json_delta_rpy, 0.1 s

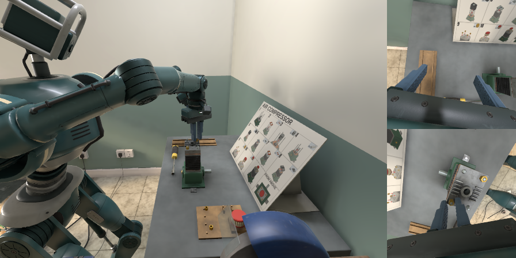R 478 103 175, 0 0 -100, -84 -54 0, 17. L 490 309 212, 49 -9 -87, -18 -98 0, 98. Base. Camera 432 -598 497, 4 92 -38, 100 -5 -1

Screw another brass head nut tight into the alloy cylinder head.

{"right": {"position": {"x": -0.3, "y": 0.9, "z": 0.0}, "rotation": {"roll": 0.0, "pitch": 0.0, "yaw": 8.0}}}
